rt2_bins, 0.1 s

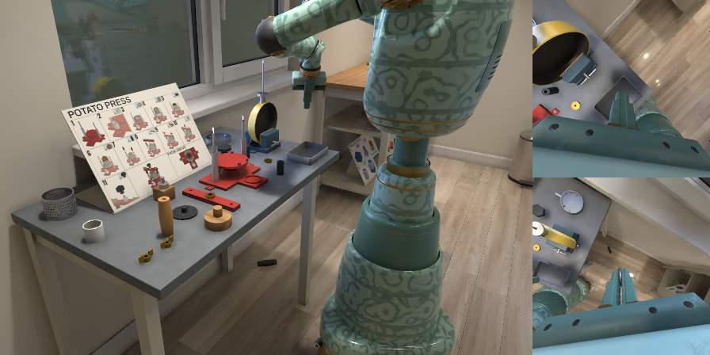R 538 -283 1149, 34 -3 -94, 59 -77 24, 5. L 388 -62 946, 18 -28 -94, -85 -53 -1, 0. Base. Camera -235 1191 1312, 48 -77 -42, -84 -54 1

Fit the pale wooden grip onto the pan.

0 128 128 128 128 128 128 255 128 138 131 128 128 132 162 128 128 128
